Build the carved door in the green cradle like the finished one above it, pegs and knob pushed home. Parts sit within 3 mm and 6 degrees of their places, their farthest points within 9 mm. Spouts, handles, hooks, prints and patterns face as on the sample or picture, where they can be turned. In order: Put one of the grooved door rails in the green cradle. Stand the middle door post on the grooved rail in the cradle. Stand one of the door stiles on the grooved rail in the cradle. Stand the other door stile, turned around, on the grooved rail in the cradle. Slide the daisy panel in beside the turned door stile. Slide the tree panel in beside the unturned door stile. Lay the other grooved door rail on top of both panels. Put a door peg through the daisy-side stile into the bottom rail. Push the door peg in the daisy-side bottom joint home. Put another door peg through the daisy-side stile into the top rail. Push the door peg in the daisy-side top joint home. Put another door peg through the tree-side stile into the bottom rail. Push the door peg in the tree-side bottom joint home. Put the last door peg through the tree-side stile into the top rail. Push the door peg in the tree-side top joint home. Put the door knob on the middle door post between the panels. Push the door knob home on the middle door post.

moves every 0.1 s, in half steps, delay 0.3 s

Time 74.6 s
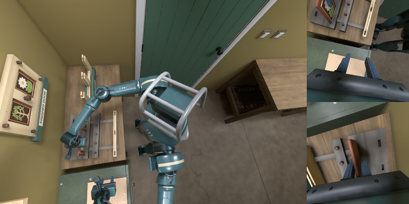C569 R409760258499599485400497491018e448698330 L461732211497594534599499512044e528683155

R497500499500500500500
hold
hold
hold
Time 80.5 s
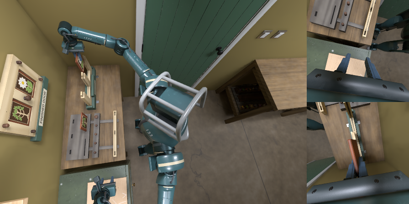C569 R401707395500599485401499487007e472677402 L461732211497594534599499512044e528683155

R500578500
R498580501499498498500
R498576501
R500570500502500499500
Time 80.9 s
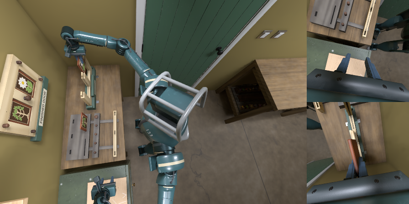C569 R401717394500599485401499487007e474680405 L461732211497594534599499512044e528683155

R500554500
R500538500
R500526500
R500518500
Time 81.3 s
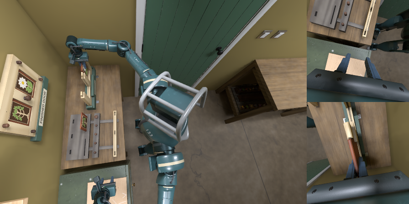C569 R401733395501599486401499487007e475686406 L461732211497594534599499512044e528683155

R500510500
hold
hold
R499502498500500500511
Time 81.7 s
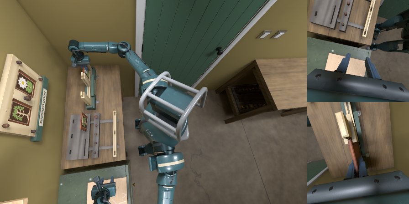C569 R401739395501599486401499487007e475688406 L461732211497594534599499512044e528683155

R499500498
hold
hold
hold
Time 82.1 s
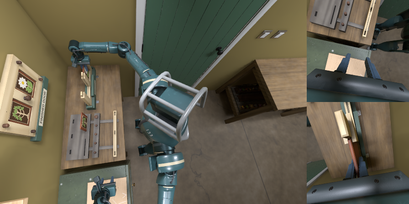C569 R401740395501599486401499487013e475688406 L461732211497594534599499512044e528683155

hold
R500484500
R500466500
R500444500
R500432500
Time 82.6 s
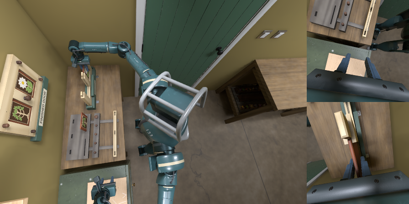C569 R401739394501599486401499487018e475688406 L461732211497594534599499512044e528683155

R499424498
R498424490500500500512
R488426464
R479432433e469464465
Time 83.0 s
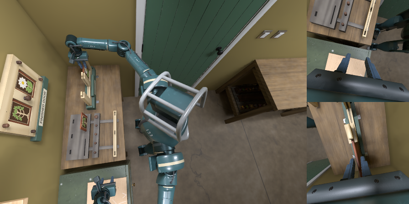C569 R401727394501599486401499487018e475685406 L461732211497594534599499512044e528683155

R476446410
R478460400500502500500
R486480395
R495498391
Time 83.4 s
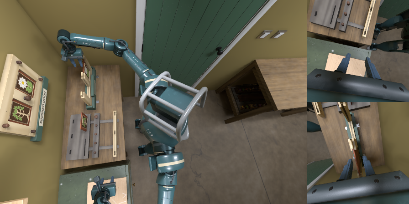C569 R398712385501599486401499487030e470679401 L461733211497594534599499512044e528683155

R501514388500502500500
R505520388
R506524390
R506524390499502503500
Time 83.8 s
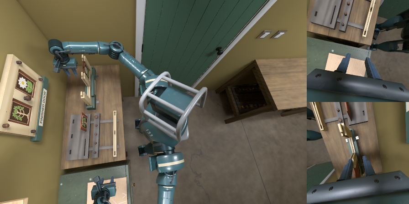C569 R395709363501599486401499488030e464676394 L461732211497594534599499512044e528683155

R508526389
R509528393
R514536398e477506458
R518548402500502500500
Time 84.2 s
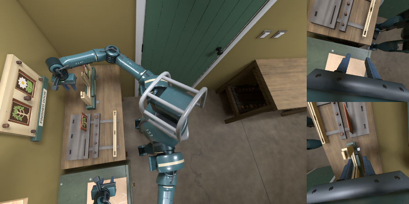C569 R396714339499599486401498490030e459677387 L461732211497594534599499512044e528683155

R526560410
R530570419498502501500
R530576430
R529576441
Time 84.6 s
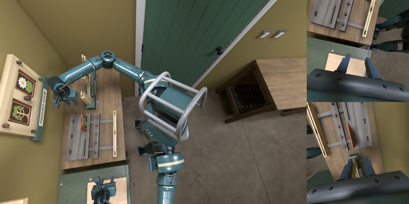C569 R399722318499599486400498490030e454679378 L461732211497594534599499512044e528683155

R518562461
R507542482
R500522496
hold
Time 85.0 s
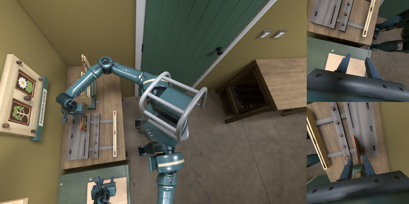C569 R405738304499599485400497491030e451686372 L461732211497594534599499512044e528683155

R500502500
hold
hold
hold
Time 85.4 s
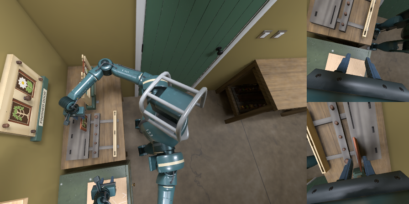C569 R406742302499599485400497491030e450689371 L461732211497594534599499512044e528683155

hold
R499512498
R498526496500502500488
R498544495
R497554493
R499558494
R499550494
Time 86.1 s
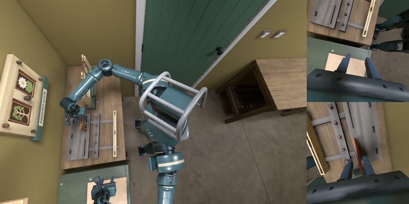C569 R405746302499599485400497492025e450690371 L461732211497594534599499512044e528683155

R500540496
R500530496
R501516497
R499504498
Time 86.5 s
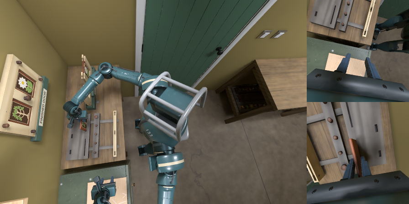C569 R405757300499599485400497492018e450695369 L461732211497594534599499512044e528683155

hold
R500500500500500500482
hold
hold
hold
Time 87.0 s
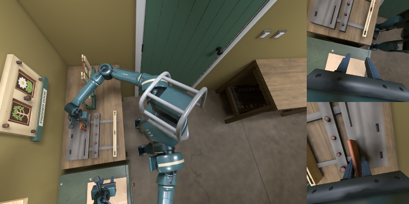C569 R405760300499599485400497492018e450697368 L461732211497594534599499512044e528683155

hold
hold
R498484501 L500506515497500499500
R498464501 L499514533495500498500
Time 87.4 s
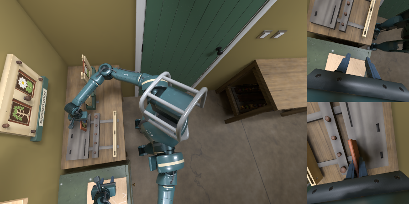C569 R405760300499599485400498492007e450697368 L461732211497594534599499512044e528683155

R495438504 L500526559490500498500
R490420511501500502500 L500536579487502499500
R482408528 L500540594487502499500e410482529
R473406543e504448514 L500542598486502498500
R472408556e506452519 L499542597484502498500
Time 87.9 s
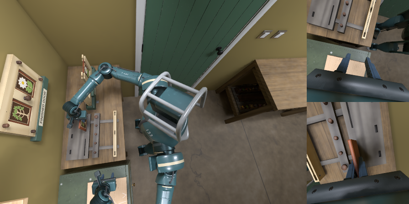C569 R405753300499599485400497492007e450694369 L461735218498595530599499513044e523682156

R477410561500498500500 L499542597484502498500
R484416568 L499542597484502498500
R491420574502498499500 L500544598484502498500
R497420578501498497500 L499542597485502500500
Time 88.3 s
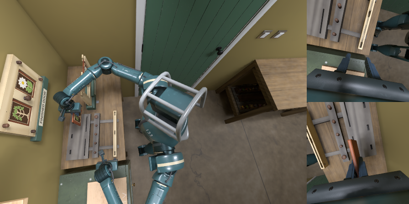C569 R400734308499599485400497492007e451684372 L461744238499598519599499511044e501678165

R500420579 L499542597485502500500
R500420579500498500500 L497546591487502499500e427514611
R502422578 L496548580487502499500
R508426582502498499500 L499544551
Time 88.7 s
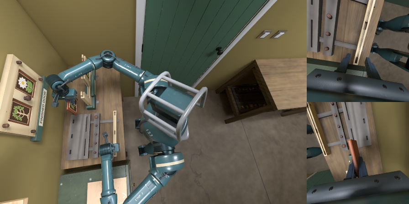C569 R398717324499599486401498490007e455678379 L461753259500600508600499510044e479679184

R516432585502498499500 L501534522
R529448586e538474547 L502520504
R538468581500498500500e546478554 L500510500
R530494557e536494543
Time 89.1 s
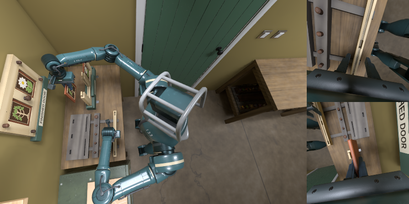C569 R399700341500599486401498489007e459672385 L460763275501600499600500509044e467683205

R515516528
R503518507
R501510502
R502502499
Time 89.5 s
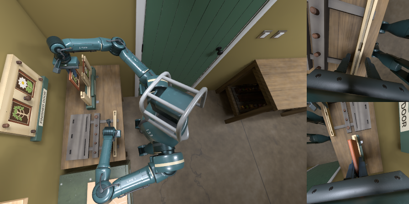C569 R406693357500599486401498488007e467668395 L461766276500600499600500509044e466685206

hold
R500500500
hold
hold
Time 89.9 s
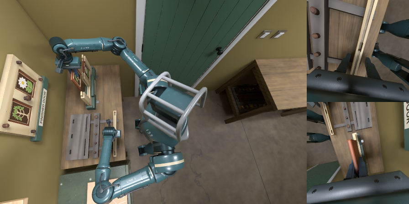C569 R406696358500599486401498488007e468670396 L460766276500600500600500509044e466684206

R500508500499500498500 L500510500
R499518503 L501524497500500500489
R499530503499498498500 L501538497
R499536503 L500546500501500502500
R500538500 L500542500
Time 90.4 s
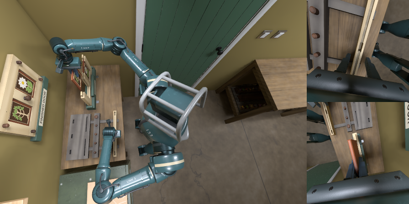C569 R406697358501599486401499488007e468670396 L460767276500600500600500509044e466685206

R500532500 L500530500500500500476
R500524500 L500514500
R500518500
R500510500
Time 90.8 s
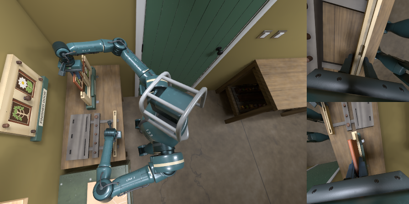C569 R406704358501599486401499487007e469673398 L460775276500600500600500509029e466690207

hold
hold
R500512500
R500528500
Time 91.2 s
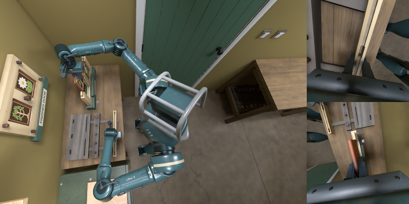C569 R406707358501599486401499487007e469675399 L460776276500600500600500509022e466691207

R500550500
R499566498
R500578500
R500580500
